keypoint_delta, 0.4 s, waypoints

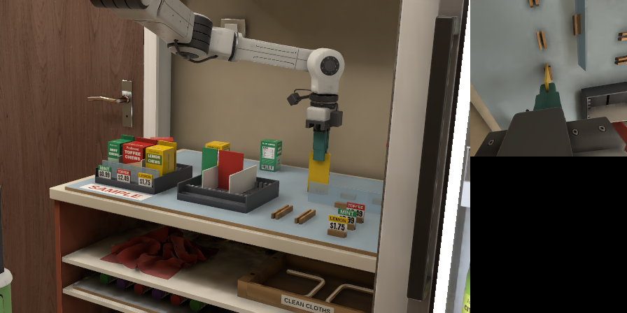R 222 330 1514, 0 100 0, -49 0 -87, 3. Base. Camera 436, 1 22 98, 100 -4 0

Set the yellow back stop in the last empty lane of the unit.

R500490499498500498502500506 B500500500
